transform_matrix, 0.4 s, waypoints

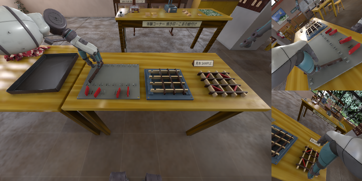R 593 -446 241, 0 0 -100, 100 0 0, 119, tips 21 -14 152, 30 130 154, 6 130 155. L 725 287 58, 1 -1 -100, 1 100 -1, 4, tips 21 -41 153, 24 -76 155, 8 -54 93. Base. Head 3 52. Camera 251 4 420, 61 3 -79, 4 -100 0
right matrix: 0.000 1.000 0.003 0.593 1.000 0.000 0.001 -0.446 0.001 0.003 -1.000 0.241; gripper: 0.119; thumb: 0.021 -0.014 0.152; index: 0.030 0.130 0.154; middle: 0.006 0.130 0.155
left matrix: -1.000 0.007 0.015 0.725 0.007 1.000 -0.009 0.287 -0.015 -0.009 -1.000 0.058; gripper: 0.004; thumb: 0.021 -0.041 0.153; index: 0.024 -0.076 0.155; middle: 0.008 -0.054 0.093
base: 0.000 0.000 0.000
head: 0.045 0.910

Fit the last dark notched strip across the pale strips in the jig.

right matrix: 0.000 1.000 0.000 0.593 1.000 0.000 0.000 -0.447 0.000 0.000 -1.000 0.240
left matrix: -1.000 0.006 0.014 0.726 0.006 1.000 -0.001 0.293 -0.014 -0.001 -1.000 0.053; gripper: 0.005; thumb: 0.021 -0.040 0.153; index: 0.023 -0.076 0.155
base: 0.000 0.000 -0.001
head: 0.038 0.909
